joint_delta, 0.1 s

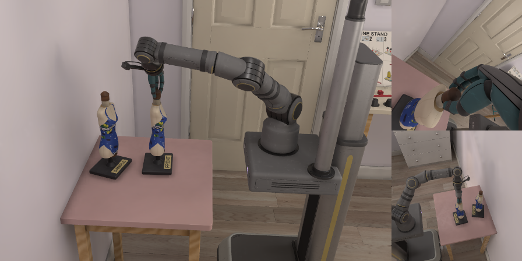R joints 129 -48 107 64 8 98 91, 504 9 1042, 0 0 -100, -24 -97 0, 22, tips 13 21 105, 20 55 105, 5 56 106. Torso joints 484. Base. Camera 343 1286 1627, 1 -87 -50, -100 -3 3

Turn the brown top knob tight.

R472517495533485466475503t500498500i500501500m500502500 B500500500
